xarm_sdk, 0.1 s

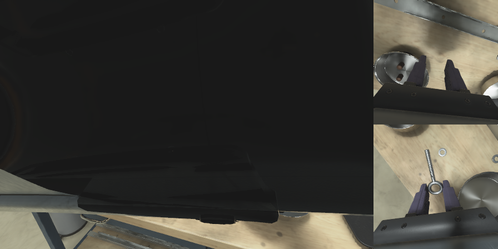R 473 -115 87, -17 39 -90, 89 46 3, 31. L 431 95 85, 0 0 -100, 87 -49 0, 40. Base. Camera 232 -416 452, 26 89 -38, 95 -30 -5
right.set_servo_cartesian([473.3, -114.5, 87.0, 177.9, -25.3, 118.5])
right.set_gripper_position(277)
left.set_servo_cartesian([431.1, 95.4, 84.8, -179.8, 0.1, 60.7])
left.set_gripper_position(360)
base.move(0.0, 0.0, 0.0)

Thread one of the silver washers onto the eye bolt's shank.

right.set_servo_cartesian([483.7, -118.8, 92.1, 176.7, -33.1, 114.6])
right.set_gripper_position(13)
left.set_servo_cartesian([438.3, 66.4, 78.8, -179.8, 0.1, 54.2])
base.move(-0.1, 0.0, 0.0)
